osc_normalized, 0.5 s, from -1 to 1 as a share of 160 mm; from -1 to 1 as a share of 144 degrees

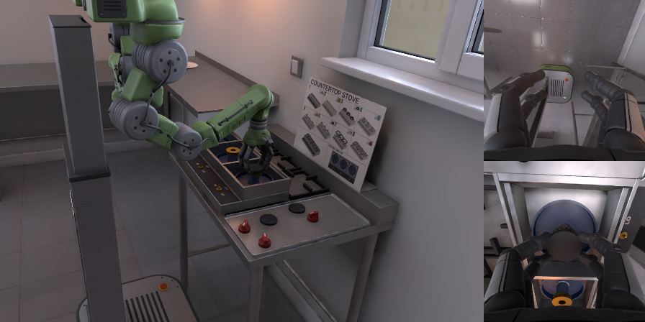R 428 -128 112, 0 0 -100, -100 -6 0, 39, tips 19 -27 146, 18 28 146, -18 27 146, -18 -27 146. L 90 454 121, 0 0 -100, 100 6 0, 60, tips 18 38 147, 18 -38 146, -18 -38 146, -18 38 146. Base. Camera -189 -1215 728, 41 80 -43, 90 -44 5

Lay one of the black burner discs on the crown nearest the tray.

[0.000, -0.001, -0.028, 0.000, 0.000, 0.000, 0.30, 0.007, -0.120, 0.034, 0.000, 0.165, 0.053, 0.000, 0.169, 0.052, 0.000, -0.159, 0.049, 0.000, 0.000, 0.000, 0.000, 0.000, 0.000, 0.05, 0.000, 0.000, 0.000, 0.000, 0.000, 0.000, 0.000, 0.000, 0.000, 0.000, 0.000, 0.000, 0.000, 0.000, 0.000]
